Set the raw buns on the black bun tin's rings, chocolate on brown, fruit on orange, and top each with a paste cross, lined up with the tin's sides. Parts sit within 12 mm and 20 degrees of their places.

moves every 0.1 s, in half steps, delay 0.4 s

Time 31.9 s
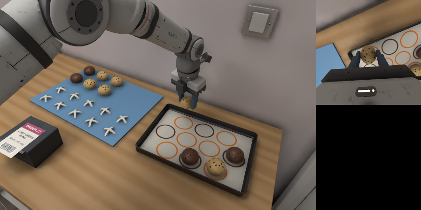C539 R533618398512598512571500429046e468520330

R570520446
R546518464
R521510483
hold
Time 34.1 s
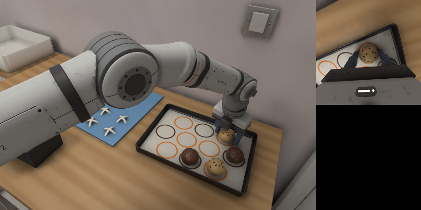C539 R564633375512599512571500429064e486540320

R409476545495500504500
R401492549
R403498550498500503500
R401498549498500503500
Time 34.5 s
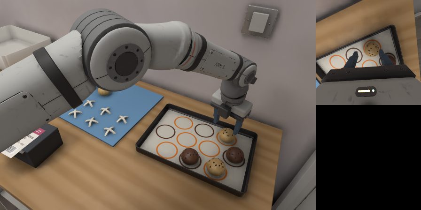C539 R560621378512599512571500429064e482530320

R401500549497500505500
R401500549
R403500550498500503500
R403498550498500503500
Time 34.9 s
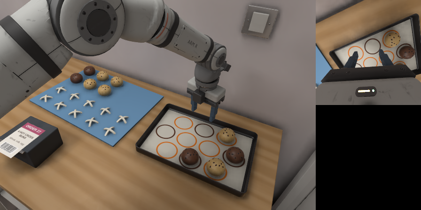C539 R540618388510599510570500429064e472520326

R401500549495500504500
R401500549
R403498550498500503500
R403498550498500503500
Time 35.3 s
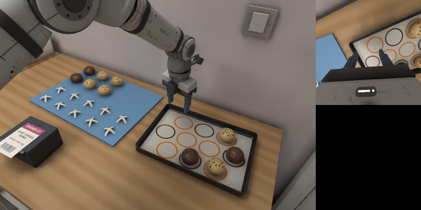C539 R520618398508599508570500429064e463515332

R403500550497500505500
R401500549
R401500549498500503500
R401500549498500503500
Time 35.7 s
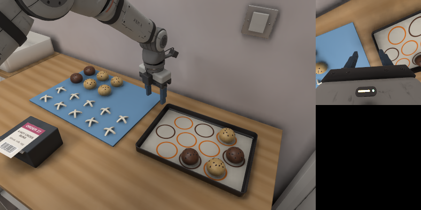C539 R499618408506600505570500429064e453513338

R403502550498500503500
R403504550498500503500
R405508547498500503500
R416514542498500503500
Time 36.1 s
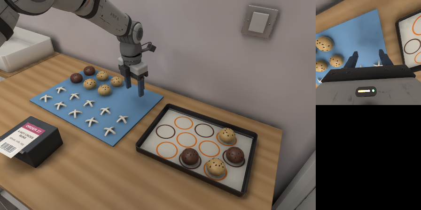C539 R479618419504600503570500429064e443514344

R434518533
R463512519499500502500
R487504505
hold
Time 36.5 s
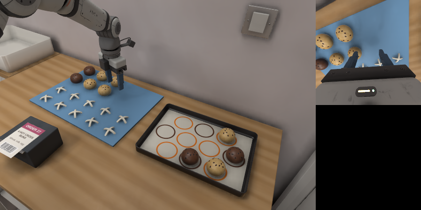C539 R459619429501600501570500429064e433518350

hold
hold
hold
hold
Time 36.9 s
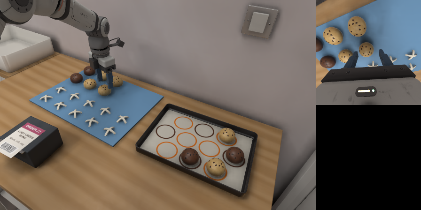C539 R449621434500600500570500429064e429522354

hold
R493532503
R487562505500500500497
R488562504
R496536502
R501514498502500501497
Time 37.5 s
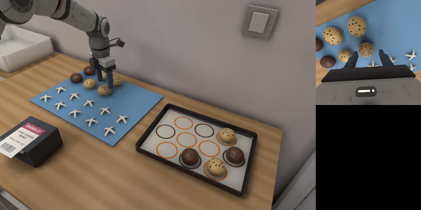C539 R450621434500600500570500429064e429522353

R500504500
R500500500500500500497
hold
R498498499500500500497
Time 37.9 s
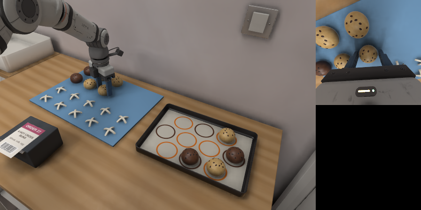C539 R448632435500600500570500429061e428528356

hold
hold
R500500500500500500497
R500490500
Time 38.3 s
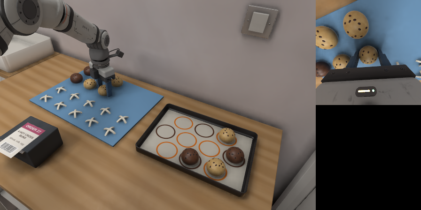C539 R448633435500600500570500429055e429528356

R500472500
R510448492500500500497
R528428480500502500500
R552432463500504500500
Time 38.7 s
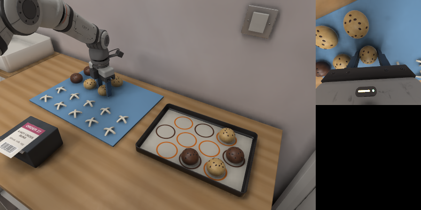C539 R448632435500600500570500429052e429528356

R575456447500504500497
R589484437500504500500
R593496435500506500500
R592498432
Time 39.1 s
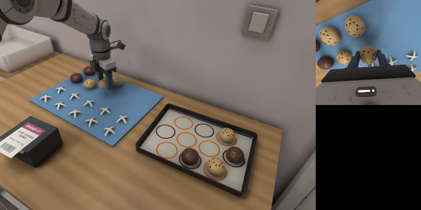C539 R451621432500600500570500428050e429522353

R592498432500504500497
R592500432498504499500
R591498434498506499500
R591498434
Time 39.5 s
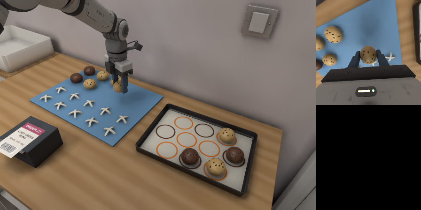C539 R469618419500600501567501426048e438513346

R592498432500504500500
R592500432500504500497
R592500432500506500500
R593500435
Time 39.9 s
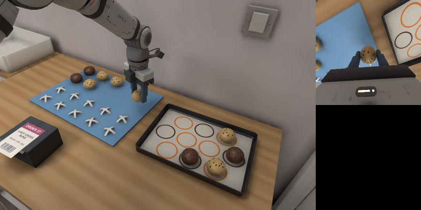C539 R489618405500600500565500424047e448510339

R593500435500504500500
R592500432498504499500
R592498432498506499500
R591500434
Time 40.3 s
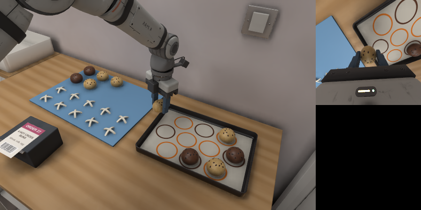C539 R508618391500600500562500422046e458509331

R593506435500504500500
R583516438500504500500
R571524449501504498500
R546522464
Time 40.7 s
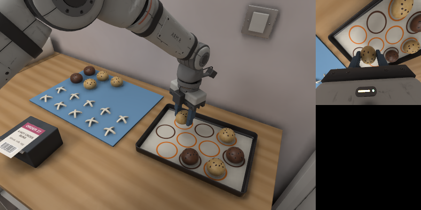C539 R527618377500600500559500420046e468512324

R521512483
hold
hold
hold
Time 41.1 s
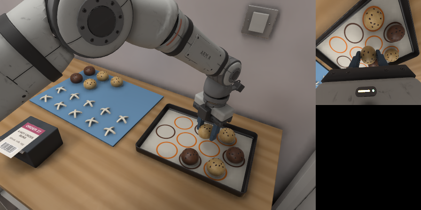C539 R544621365500600500557500418046e477518318

hold
R508530496500502500500
R513560492
R511562491
R505536496500500500518
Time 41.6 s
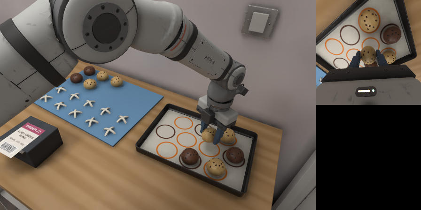C539 R545622364500600500557500418046e479519317

R500512500
hold
hold
hold
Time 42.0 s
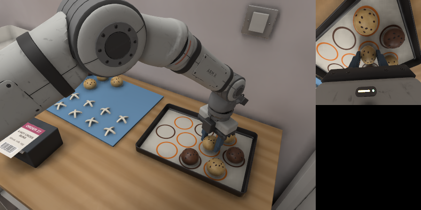C539 R547632363500600500557500418046e482525318

hold
hold
hold
R500474500
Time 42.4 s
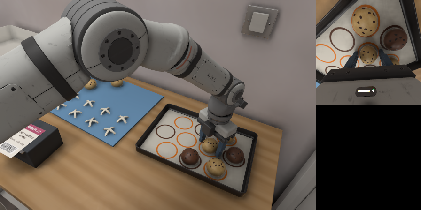C539 R547633363500600500557500418064e482526318

R496446502
R479426520501498498500
R457430541502496497500
R438452562502494497500
R427476576502494497500
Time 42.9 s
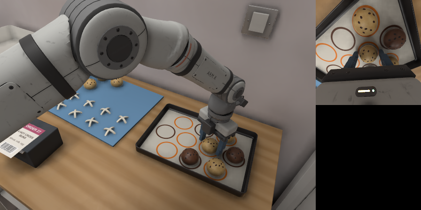C539 R547630363500600500557500418064e482525318

R420492581502496497500
R418498582502496497500
R418498582504496498500
R419500580504496498500
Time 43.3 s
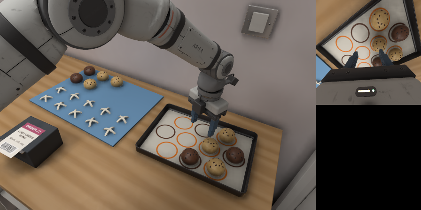C539 R538618373502600502559500419064e475516319

R420500581504496498500
R418500582502494497500
R418500582502494497500
R418500582505496496500
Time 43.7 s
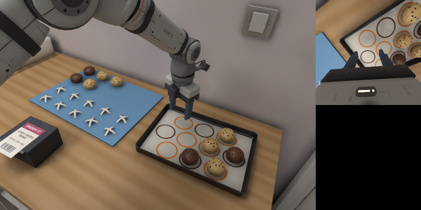C539 R521618390504600504561500421064e465513328

R419500580505496496500
R419498580504496498500
R419498583502496497500
R419500583502496497500
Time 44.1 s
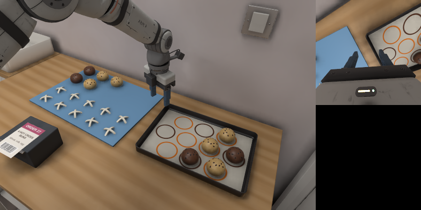C539 R504618407507600506564500423064e456513336

R418500582504494498500
R419502580505494496500
R419504580
R420508579502496497500
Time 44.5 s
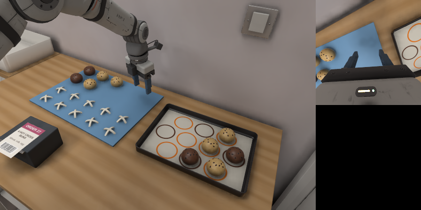C539 R487618424509599508566500425064e446517344

R430514571504496498500
R445516557504496498500
R470512530
R488504511
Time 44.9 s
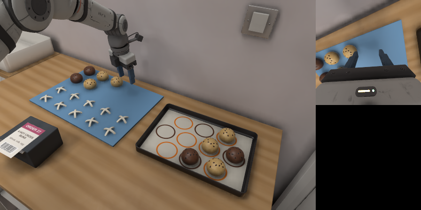C539 R470618441511599510569500427064e437525352

hold
hold
R495534504
R491562506500500500497
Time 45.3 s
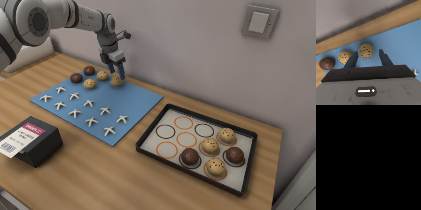C539 R460621451512599512570500429064e430535358

R492562504
R496534502
R498514499500500500497
hold
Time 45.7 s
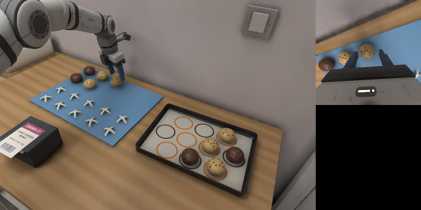C539 R459625451512599512570500429064e430536359

R500502500500500500497
R500498500
R500498500500500500497
hold
